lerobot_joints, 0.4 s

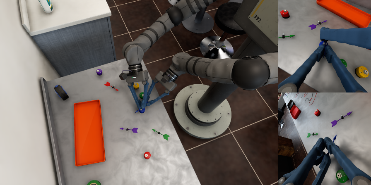R joints 45 19 -39 70 -117 73 -41, 663 -5 67, 21 80 -56, 71 -52 -48, 0. L joints 94 -9 -136 87 -164 91 110, 626 -17 41, 80 22 -56, 26 -97 0, 0. Camera 828 273 884, -21 -38 -90, -89 45 1
{"right_j1.pos": 44.6, "right_j2.pos": 18.7, "right_j3.pos": -39.1, "right_j4.pos": 70.1, "right_j5.pos": -117.4, "right_j6.pos": 73.1, "right_j7.pos": -41.4, "right_grip.pos": 0, "left_j1.pos": 93.6, "left_j2.pos": -8.9, "left_j3.pos": -136.0, "left_j4.pos": 86.9, "left_j5.pos": -163.9, "left_j6.pos": 90.8, "left_j7.pos": 109.5, "left_grip.pos": 0}

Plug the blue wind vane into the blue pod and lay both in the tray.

{"right_j1.pos": 44.0, "right_j2.pos": 17.9, "right_j3.pos": -39.3, "right_j4.pos": 67.9, "right_j5.pos": -116.7, "right_j6.pos": 72.0, "right_j7.pos": -43.3, "right_grip.pos": 0, "left_j1.pos": 93.1, "left_j2.pos": -8.9, "left_j3.pos": -136.0, "left_j4.pos": 86.6, "left_j5.pos": -163.9, "left_j6.pos": 90.5, "left_j7.pos": 109.5, "left_grip.pos": 0}
